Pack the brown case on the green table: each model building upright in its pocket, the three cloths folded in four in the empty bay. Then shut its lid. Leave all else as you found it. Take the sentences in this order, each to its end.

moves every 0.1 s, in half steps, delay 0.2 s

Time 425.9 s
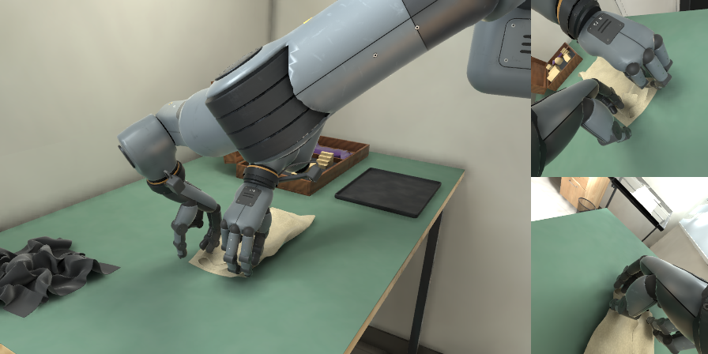C520 R495605423499600499455498411028t517525624i526569624m506571624r487541563e550497492 L467603434491599492428488431038t517480624i526426625m506426625r487460567e498521356

L498492499
L500496500
hold
hold
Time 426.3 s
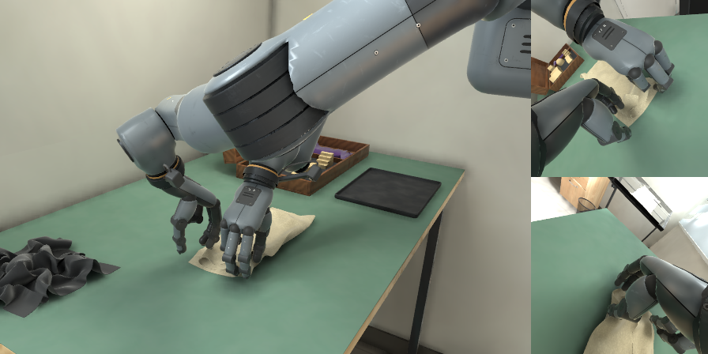C520 R495605423499600499455498410038t517519624i526574625m506574625r487541567e550497492 L467600434491599492428488431038t517480624i526426625m506426625r487460567e498520355

hold
R502490501 L497494496501498498500
R501478503 L495486491502496496500
R502466505 L494478484504494495500
R506462507 L493474477504494495500
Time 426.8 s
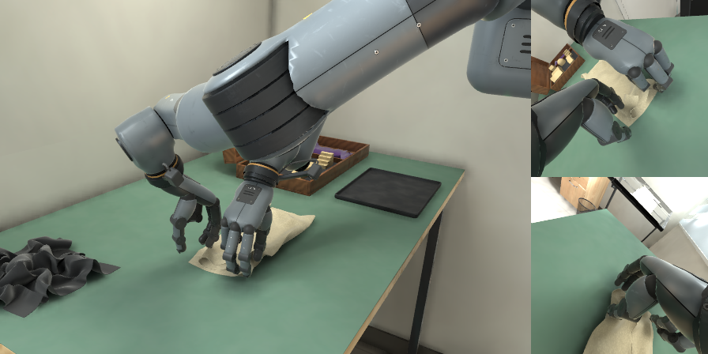C520 R495603423499600499455498411039t517519624i526574625m506574625r487541567e550496493 L467599433492599492429488430038t517480624i526426625m506426625r487460567e498520354

R513464524500502500500 L493474468505492494500
R521468541500504500500 L495474460507490494500
R526476552501506498500 L497480454507488494500
R528480557501506498500 L502486453504488495500e509482449
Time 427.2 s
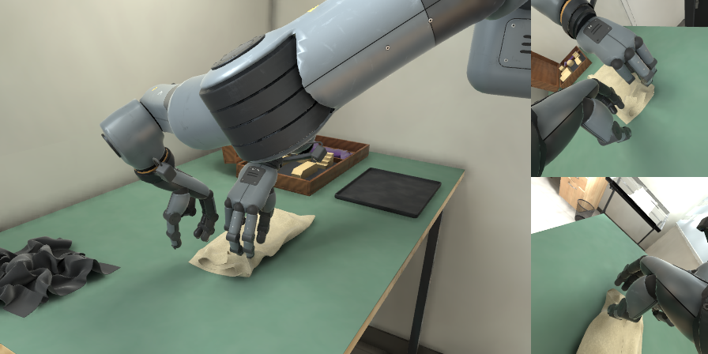C520 R497596427499600499454499411039t517519624i526574625m506574625r487541567e551489497 L466594428496600496433494426038t517480624i526426625m506426625r487460567e498518348

R526484558501504498500 L507490452504488495500
R519486558501504498500 L513492453504490495500
R499490555501506498500 L525496461502490496500
R476494551 L536498471501490498500
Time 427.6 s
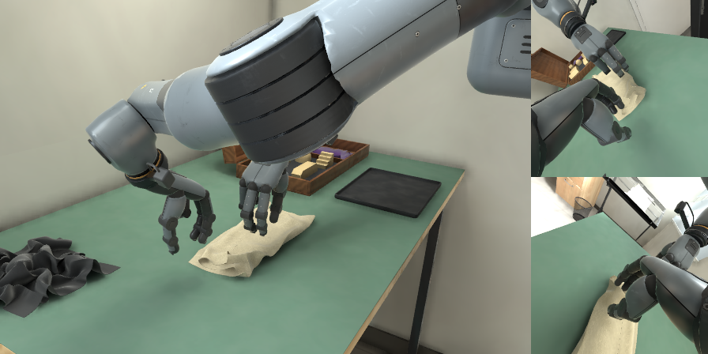C520 R502591439499600500451499413039t517519624i526574625m506574625r487541567e557483507 L466591418499600500440499420038t517480624i526426625m506426625r487460567e500515336

R458498547500504500500 L542500480503492499500
R450498541500504500500 L544500487503492499500
R450500523500504500500 L541502502501494498500
R450502503500504500500 L541506517501496498500
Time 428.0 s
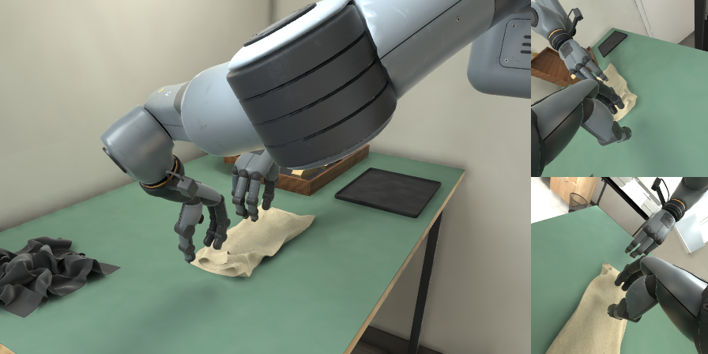C520 R497590450500600500448500415039t517519624i526574625m506574625r487541567e560481510 L474590412500600501445501417038t517480624i526426625m506426625r487460567e505512326

R451506477500504500500 L537508529501496498500
R453508460 L534508536501496498500
R459508456502504501500 L529506536
R467506462 L526504530500498500500
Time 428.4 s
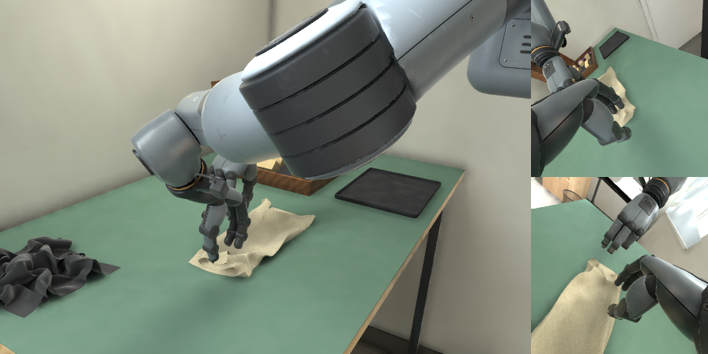C520 R486591449500600499446500416039t517519624i526574625m506574625r487541567e555483504 L483592416501600502448502414038t517480624i526426625m506426625r487460567e508513324

R476502471 L518502522
R484502482499502502500 L515502516502498501500
R491500491 L507502508
R497500496
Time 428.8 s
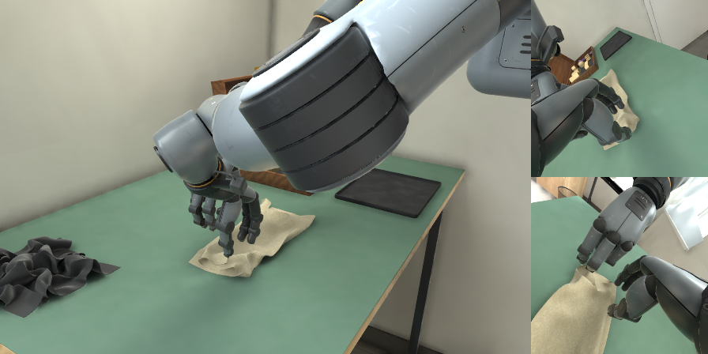C520 R479593441500600500444500417039t517519624i526574625m506574625r487541567e549486495 L488593422501600502449502414038t517480624i526426625m506426625r487460567e508516326

hold
hold
R501504498500496500500 L503504504
R497508496500494500500 L505508509
R496512494500490500500 L507512512
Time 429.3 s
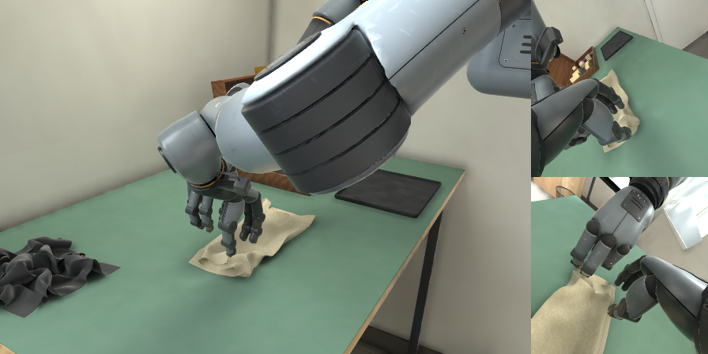C520 R478593440500600500444500417039t517519624i526574625m506574625r487541567e549487494 L488593423501600502450503414038t517480624i526426625m506426625r487460567e508516326

R495514491500488500500 L510516516
R494516489500486500500 L512520517
R494516489500486500500 L510520516
R496518489500486500500 L507522512500500500500
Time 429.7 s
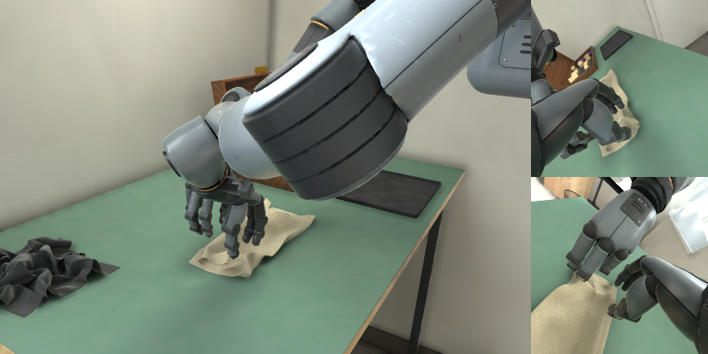C520 R478595439500600500450500414039t517519624i526574625m506574625r487541567e548490491 L490596425501600502450503414038t517480624i526426625m506426625r487460567e508519328

R495522491500488500500 L505524509
R497530496e508546484 L504526506
R499534497499498502500e513550491 L501526503
R502530501e511540492 L502522501
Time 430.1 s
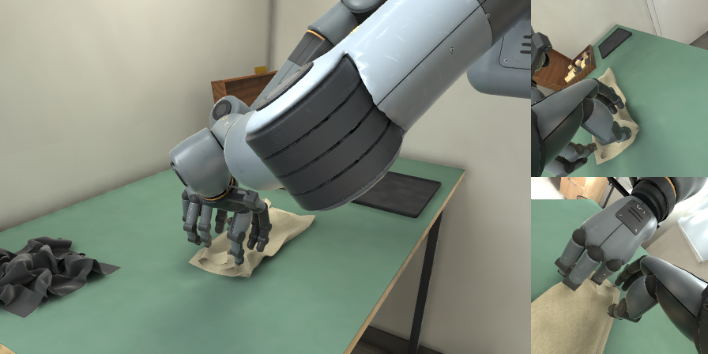C520 R477600437500600500459500409039t517519624i526574625m506574625r487541567e547495486 L492601428501600502450503414038t517480624i526426625m506426625r487460567e509522332

R502520501500500500500e508528493 L502516501
R500510500
R501504498
hold
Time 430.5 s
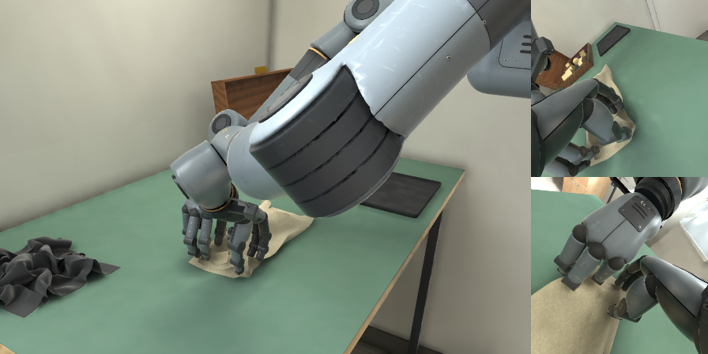C520 R476606437500600499459499409039t517519624i526574625m506574625r487541567e549504484 L492605428501600502450503414038t517480624i526427624m506426624r487460567e509524333

hold
hold
R499502502498500495500 L500504500
R497504501498500490500 L500506500i500499500
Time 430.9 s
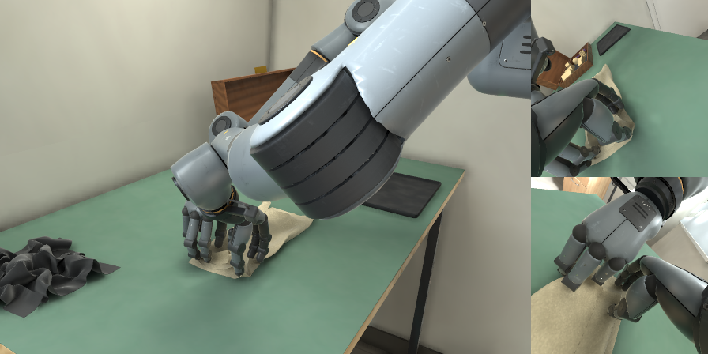C520 R476606436500600499459499409039t517519624i526574625m506574625r487541567e550505484 L492606428501600502450503414038t517480624i526427625m506426624r487460567e509524333

R497506501496500489500 L502506501i500498500
R497506501496500489500 L500504500
R498504499 L500502500i500499500
R500506500499500497500 L500502500i500501500
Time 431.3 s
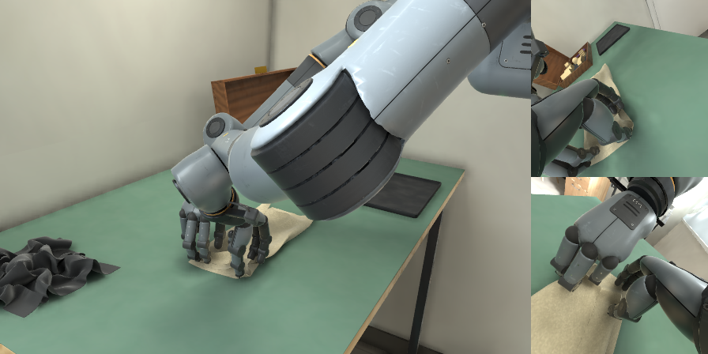C520 R476607437507600497459500409039t517519624i526574625m506574625r487541567e550508479 L492607428501600502450503414038t517481624i526426625m506426624r487460567e509524334

L500504500
R502504501
hold
hold
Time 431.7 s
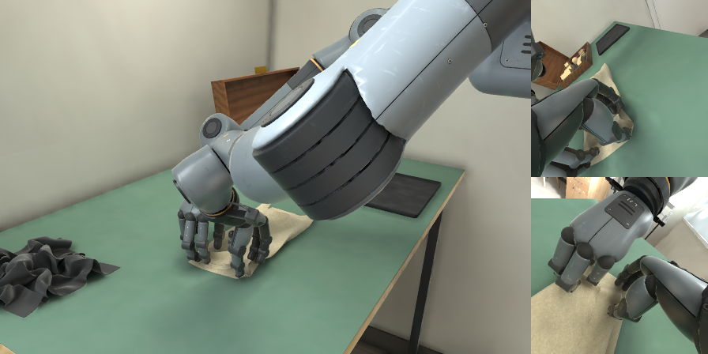C520 R476607437508600496459500409038t517519624i526574625m506574624r487541567e551512475 L492607428501600502450503414038t517481624i526426625m506426624r487460567e509525334

R502506501 L500504500
Rt500501499
hold
Lt500499500
Lm500500501
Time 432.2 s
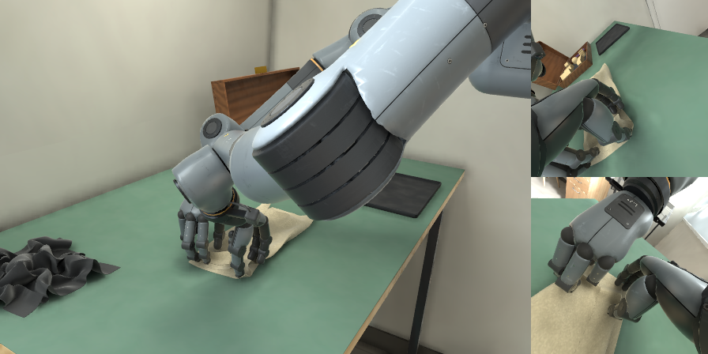C520 R476607437508600496459500409038t517520623i526574625m506574624r487541567e550512476 L492607428501600502450502414038t517481624i526426625m506426624r487460567e509525334

hold
Rt500499501
Rm500501501
Rt500501500i500498500m500499501 Lt500497500i500502500m500504499
Rt500505500i500495500m500496501 L498504499t500495500i500505500m500507499
R503504504t500505500
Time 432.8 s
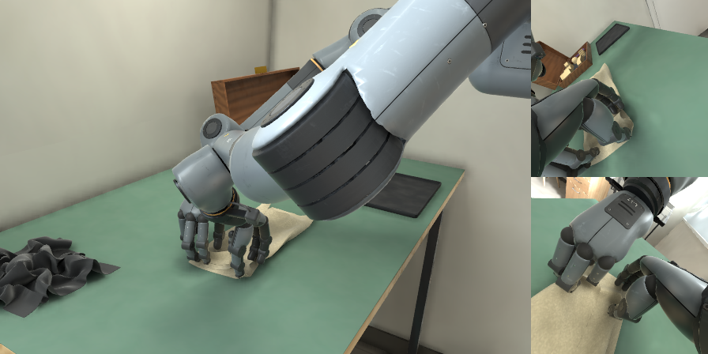C520 R476607436508600496459499409038t517520624i526574625m506573624r487541567e550512476 L492607428501600502450502414038t517481624i526426625m506426625r487460567e509525334

R506506507i500495500m500495500 Lt500495500i500505500m500505500
R506506511t500504500i500495500m500494500 L500504500t500494500i500505500m500505500
R506506511t500504500i500495500m500499500 L500504500i500505500m500505500
R504504511t500504500i500495500 Lt500493500i500505500m500505500
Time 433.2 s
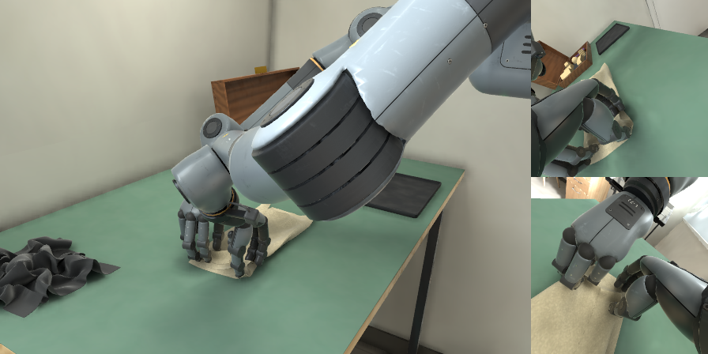C520 R476607437508600496459499409030t517524624i526569625m506572625r487541567e550511476 L492607428501600502450502413030t517479624i526431625m506433624r487460567e509525334

R504504511t500504500i500495500 L500504500t500498499i500505500m500505500
R505506509t500504500i499495500 Li500505500m500505500
R505506509t500504500i499494500 L500504500i500505500m500505500
R505504509t500504500i499494500 Li500505500m500505500
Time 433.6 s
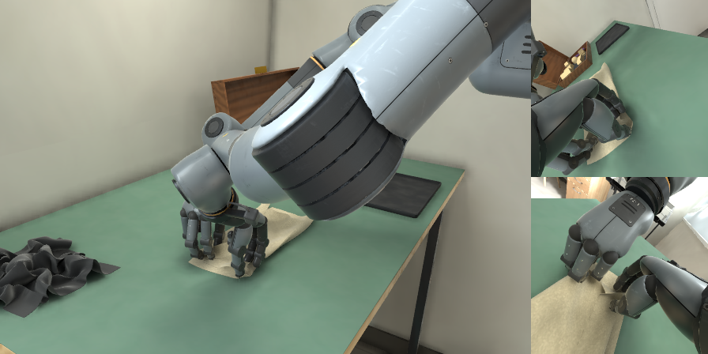C520 R477607438508600496459499409022t517529624i525563625m506571625r487541567e550510478 L491607428501600502450502413022t517477624i525437625m506439625r487460567e509524334

Rt500504500i499494500 Li499505500m500505500
Rt500504500i499493499 L500504500i499506500m500506500
Rt500505500i499492499 Li499506500m500506500
R501506503t500505500i499492499m500501500 Li499506499m500506499
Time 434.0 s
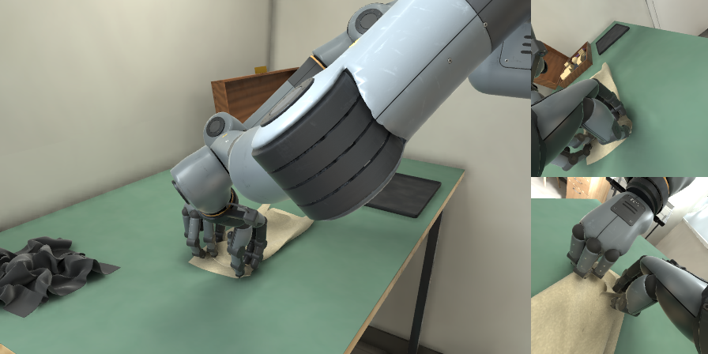C520 R477607439508600496459499409015t517533624i524558626m506571625r487541567e550509480 L492607428501600502450502414017t517477623i524443625m506444625r487460567e509524334

Rt500505500i499492499 L499506497i499506499m500501499
Rt500507500i500497499 Lt501488498i500505498m500505497r500500499
Rt500507498i499493498m500497500r500500499 Lt502478495i499509496m500510495r500500497
Rt502518493i499487496m500491498r500500497 Lt503470490i499512494m500514493
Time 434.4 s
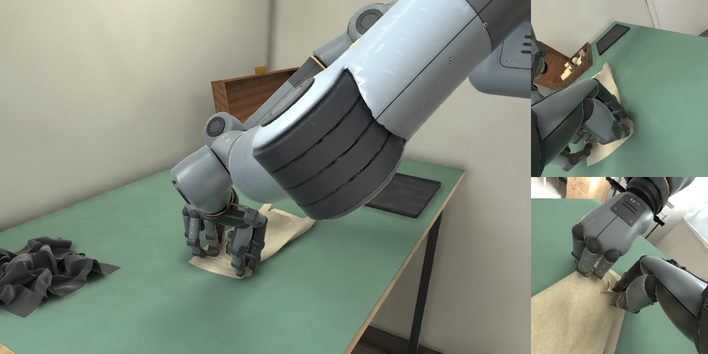C520 R477607439509600496459500409010t517536624i524554626m506571625r487541567e550509479 L492607428501600503450503414010t517476623i524450625m506449625r487460567e509525334

R499504502t503528487i498480492m500486495 Lt503475491i499511495m500513493r500500497
R499504502t504530486i498479491m500487495r500500497 Lt503476491i499512495m500512493r500500497
Rr500500497 Li499513494m500512493r500500497
Rr500500497 Lt503476491i499514494m500513494r500500497
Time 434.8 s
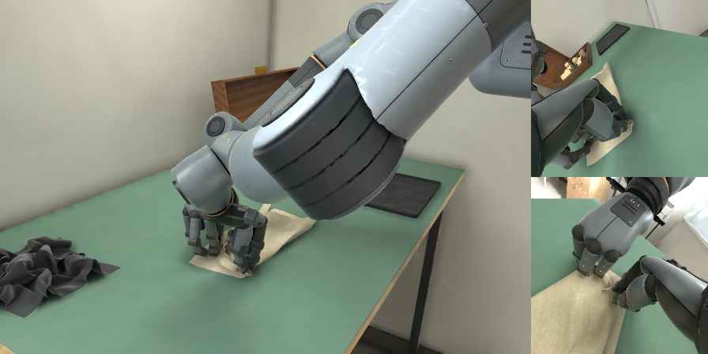C520 R478607439509600496459500409002t516541623i524554626m506564623r487541565e550509479 L492607428501600503450503414000t517466622i524453623m506452623r487460564e510525334

Rr500500497 Lt503475490m500514493r500500497
Rr500500497
Lt503473489r500499498
Rr500501497 Lr500499498
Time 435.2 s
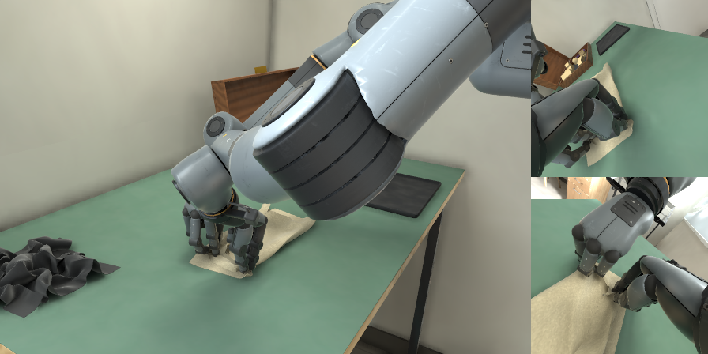C520 R478607439509600496459500409000t515543623i524554626m506560622r487541561e550509479 L492607428501600503450503414000t517466622i523454623m506453624r487460560e510525334

R500504504502502501500
R500502504504502502500 Lr500499499
R500498504505504504500m500495498r500501499 L497506496
R500496504506504505500e501484527 L498504495r500499499
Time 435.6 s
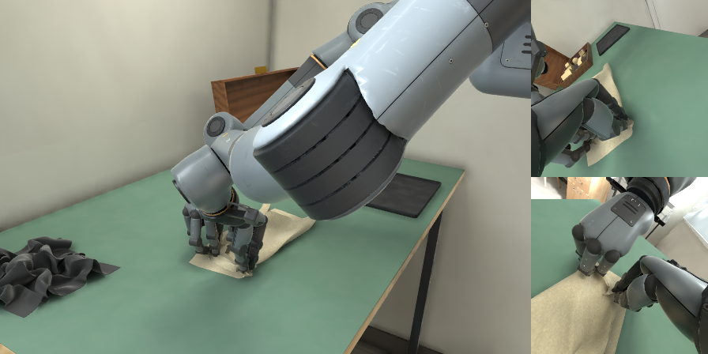C520 R478607439509600496459500409000t515543622i524554626m506560622r487541558e550509480 L492607428501600503450503414000t517466623i523454623m506453624r487459557e510525334

R497494505506504505500r500501499
R498492504504506506500 L499502497
R499490502504504506500
R501492503503502504500 L499502497
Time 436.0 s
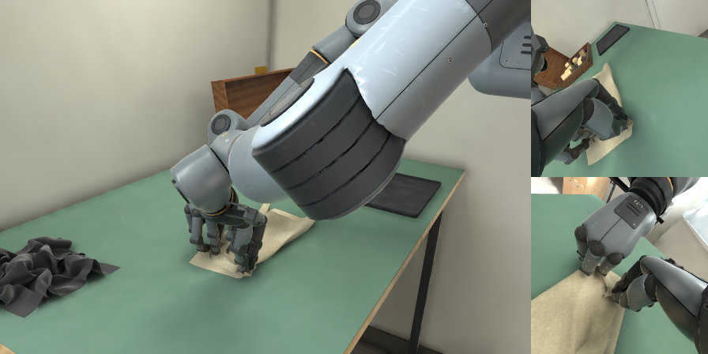C520 R478606440506600499457502410000t514543622i524554626m506559621r486543557e550505484 L492607428501600503450503414000t516466623i523454623m506453624r486458556e509524333

R500496500501502503500
hold
hold
hold
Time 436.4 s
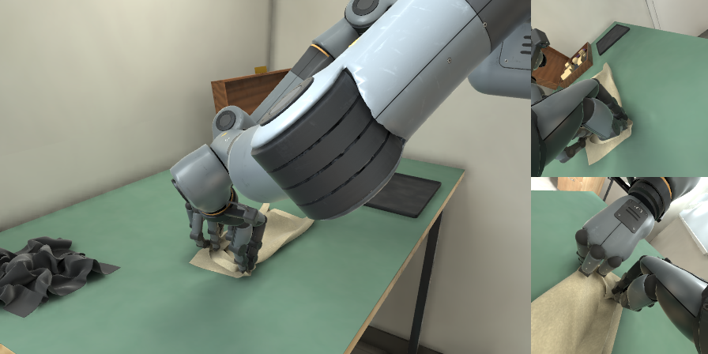C520 R478604440502600501454502411000t513544622i524554626m506559621r486543556e550502488 L491606428501600502450503414000t516466623i523455623m506454624r486457556e509524333

hold
hold
R498502499
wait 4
Rt506520491i498482493m500497499r500500501
R499500497t505504497i500496498m500504501r500499504
R498500495t504483501i501513500m500513502r500499505
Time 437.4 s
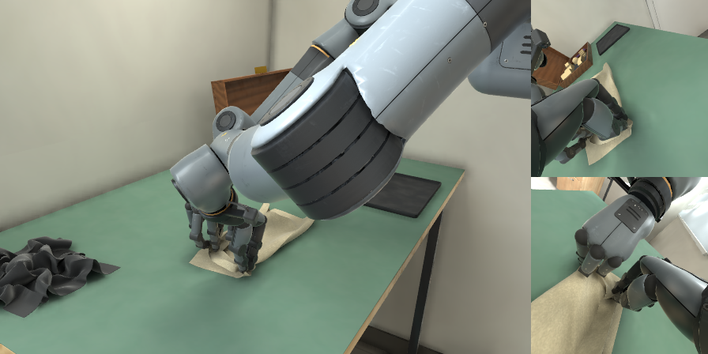C520 R478605440502600501454502411000t513544622i524554626m506559621r486543556e550502488 L491606428501600502450503414000t516466623i523455623m506454624r486457556e509524333

R496500494t504474502i502522500m500517503r500498507
R496500494t503473502i502523499r500498507
R497500492t500485501i501514499r500499505
R497500492t500495500
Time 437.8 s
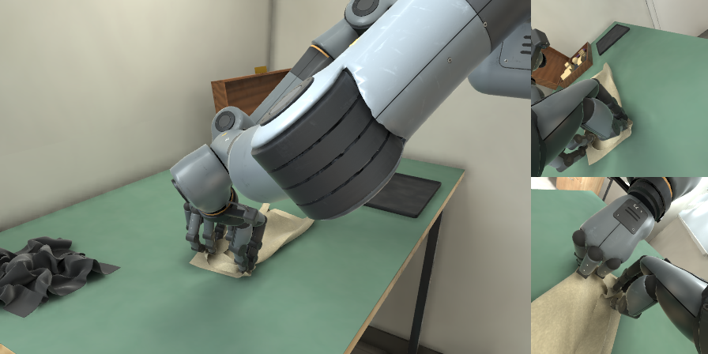C520 R477604439502600501454502411027t517526623i525567626m506573624r487541563e550503487 L492606428501600502450503414000t516466623i523455623m506454624r486457556e509524333

R497498492i500501499
R497498492t500501500
R498500495
hold
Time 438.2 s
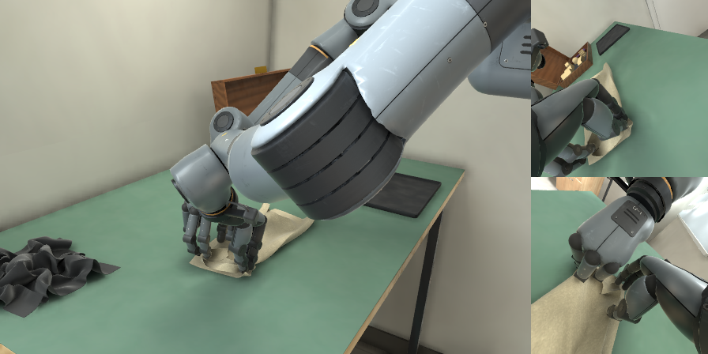C520 R477604437502600501454502411043t517517624i526576625m506576625r487540566e549503486 L492606428501600502450503414000t516466623i523455623m506454624r486457556e509524333

hold
hold
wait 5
R500496500 Lt504478492i500505498m500509494r500500501
R500492500 L500500500t502493497i501491502m500494498r500501505
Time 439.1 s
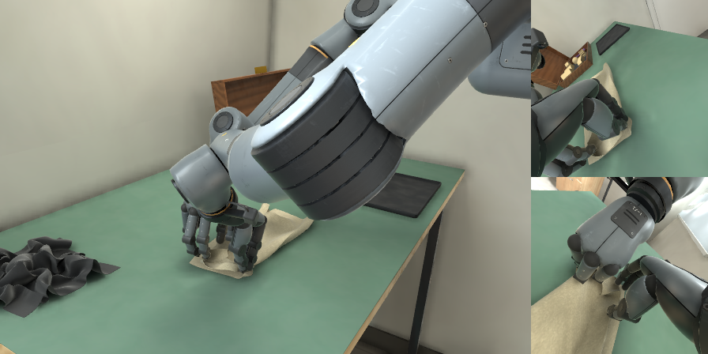C520 R477604437502600501454502411042t517518624i526576624m506576625r487540566e549503485 L491606428501600502450502414000t516465622i523457622m506454624r486457556e509524333

R498488499 L500498500t501510500i502476503m500475502r500502508
R499486497 Lt501518502i503473503m500473501r500500507
R500488500500502500500 L499496502t500519502i503473499m500477501r500501506
R502492501500506500500 L500494500t500512501i501485499m500490499
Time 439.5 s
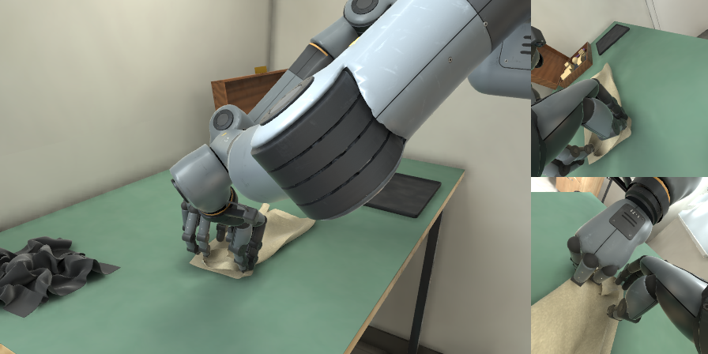C520 R477603437502600501454502411042t517518624i526576624m506576625r487540566e549501486 L491606427501600502450502414000t516464621i524450625m506446624r487459561e509524333

R499494502500510500500 L500494500t500504500i501494499m500497499
R500498500500510500500 L500494500
R500500500500512500500 L500494500m500501500
R500500500500512500500 L500494500t500499500
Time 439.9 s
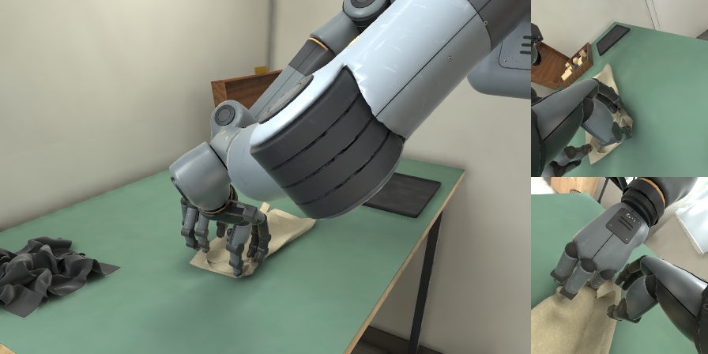C520 R476601437502600501451502413042t517518624i526576624m506576625r487540566e549499488 L491605427501600502450503414041t517482624i526425625m506424624r487460566e509524333

R499500502502512501500 L498494499
R499500502502510501500 L498492499
R499500502499512502500 L501492498
R500500500499512502500 L501494498
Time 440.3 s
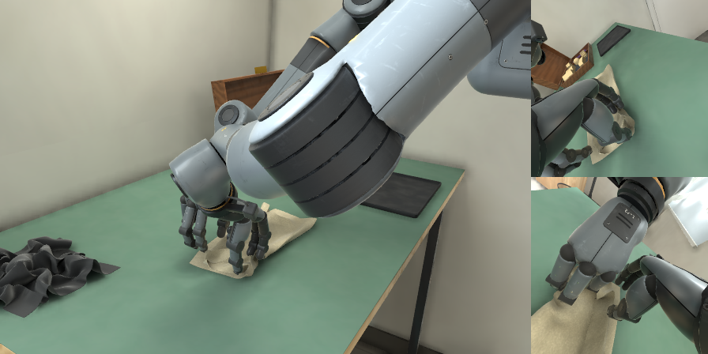C520 R476601437502600501443502418042t517518624i526576624m506576625r487540566e549497489 L491604427501600502450503414040t517482624i526425624m506425624r487460567e509523332

R500500500500512500500 L500494500
R500500500500510500500 L500494500
R499500502500510500500 L499494497
R500500500500512500500 L499494497
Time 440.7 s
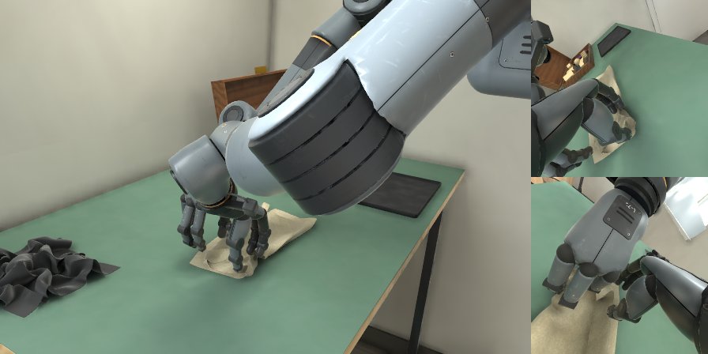C520 R476601437502600501436502423042t517518624i526576624m506576625r487540566e549496490 L491603427501600502450503414040t517481624i526425624m506425624r487460567e509523332

R500500500502512501500 L501494498
R499500502501512503500 L501494498
R499500502499512502500 L501494498
R500500500500512500500 L499494497
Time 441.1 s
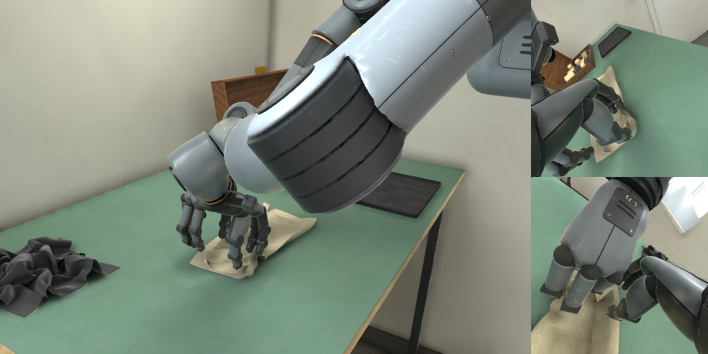C520 R476601437502600501430502429042t517518624i526576624m506576625r487540566e549495490 L491601427501600502450503414040t517481624i526425624m506425624r487460567e509522331

R500498500500510500500 L499494497
R500500500500510500500 L500494496
R499500502500512500500 L502494496
R500500500500512500500 L501494498
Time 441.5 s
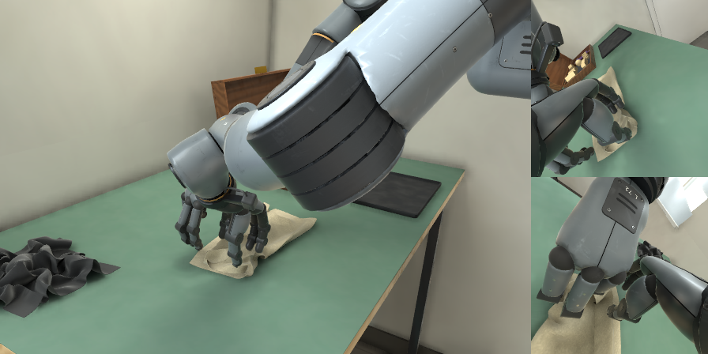C520 R476601437501600501424502435042t517518624i526576624m506576625r487540566e549494491 L491600426501600502450503414040t517481624i526425624m506425624r487460567e509521330

R500500500499512502500 L499494497
R500500500499510502500 L499496497
R500500500502510501500 L501496498
R500498500502508501500 L501496498498500499500
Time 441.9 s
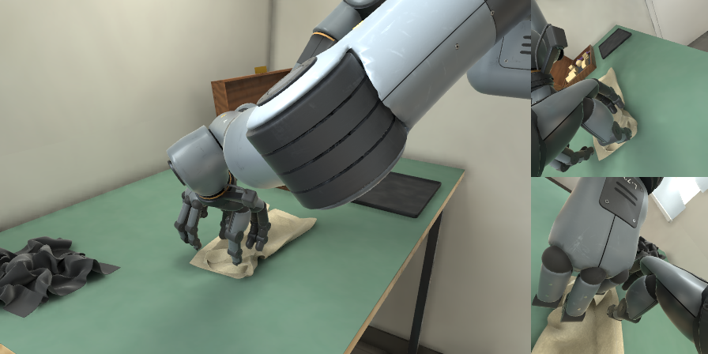C520 R476601437501600500418501442042t517518624i526576624m506576625r487540566e549493491 L491599426501600502450503414040t517481624i526425624m506425624r487460567e509520329

R500498500500508500500 L499496497
R499500502500506500500 L499496497
R500500500500504500500
R500500500500504500500
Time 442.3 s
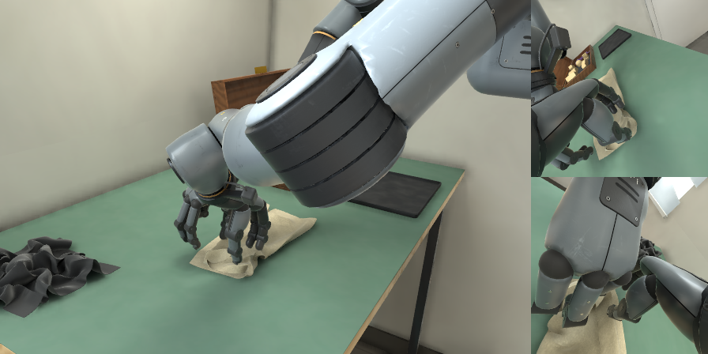C520 R476601438501600501415501448042t517518624i526576624m506576625r487540566e548492491 L491598425502600501450502413040t517481624i526425624m506425624r487460567e508520329

hold
hold
L500498500
hold
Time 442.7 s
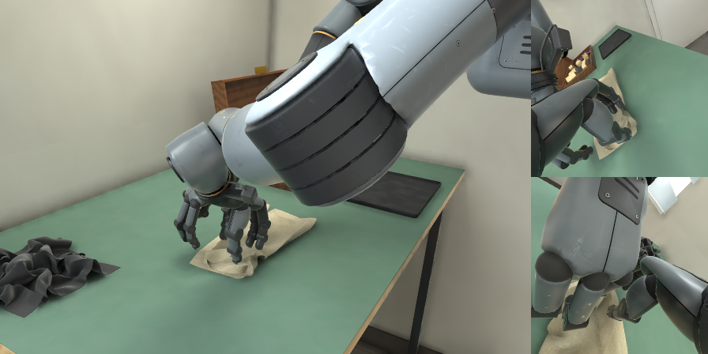C520 R476601438501600501413501450042t517518624i526576624m506576625r487540566e548492490 L491598425502600502450502414040t517481624i526425624m506425624r487460567e508520329

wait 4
R500498500
hold
hold
hold
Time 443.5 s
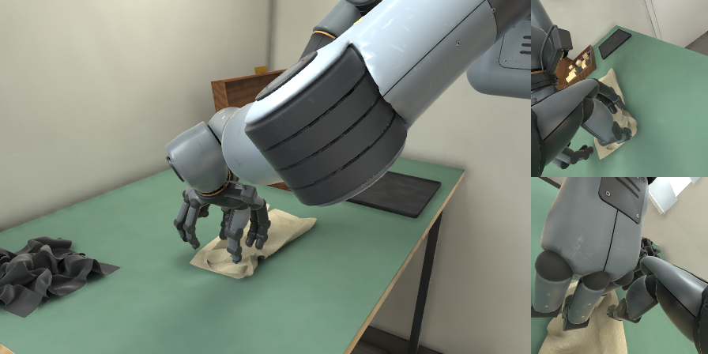C520 R475601438501600501413501450042t517518624i526576624m506576625r487540566e548492490 L491597425502600502450502414040t517481624i526425624m506425624r487460567e508520329

R503502499500498500500 L499500497
R503506499499494502500 L498500495
R503508499499492502500 L497500492
R505512498499492502500 L498500490
R505514498497494501500 L496500489
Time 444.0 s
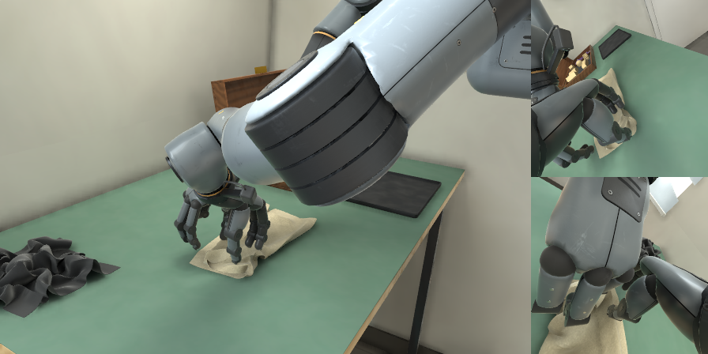C520 R476601437500600501414501449042t517518624i526576624m506576625r487540566e548493491 L491597424502600502450502414040t517481624i526425624m506425624r487460567e509519329

R504518500500496500500 L496500489
R503518499500498500500 L497500492
R504518497 L498500495
R501510498 L497500496
